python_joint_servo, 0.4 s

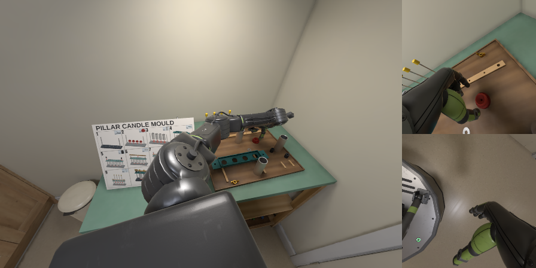R joints 20 28 -109 31 105 -22 23, 123 -332 437, -71 23 -67, 61 -28 -74, 96, tips 15 -12 123, 21 106 124, 4 106 125, -13 107 122, -28 104 102. L joints 56 50 -51 60 30 -91 96, 539 555 885, 4 -2 -100, 4 -100 2, 36, tips 15 -12 124, 15 -82 126, 7 -44 74, -10 -41 66, -21 -39 59. Torso joints 449. Base. Head 73 42. Camera 47 81 1425, 22 71 -67, 96 -29 0
right.servo_j([0.350, 0.490, -1.907, 0.545, 1.833, -0.375, 0.407])
right.gripper.move(0.096)
right.move_thumb(0.015, -0.012, 0.123)
right.move_index(0.021, 0.106, 0.124)
right.move_middle(0.004, 0.106, 0.125)
right.move_ring(-0.013, 0.107, 0.122)
right.move_little(-0.028, 0.104, 0.102)
left.servo_j([0.972, 0.869, -0.888, 1.056, 0.520, -1.587, 1.681])
left.gripper.move(0.036)
left.move_thumb(0.015, -0.012, 0.124)
left.move_index(0.015, -0.082, 0.126)
left.move_middle(0.007, -0.044, 0.074)
left.move_ring(-0.010, -0.041, 0.066)
left.move_little(-0.021, -0.039, 0.059)
torso.move(0.449)
base.move(0.000, 0.000, 0.000)
head.move(1.273, 0.730)

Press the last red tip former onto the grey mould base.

left.servo_j([0.940, 0.829, -0.894, 1.001, 0.493, -1.518, 1.704])
left.gripper.move(0.024)
left.move_thumb(0.015, -0.019, 0.124)
left.move_index(0.015, -0.073, 0.126)
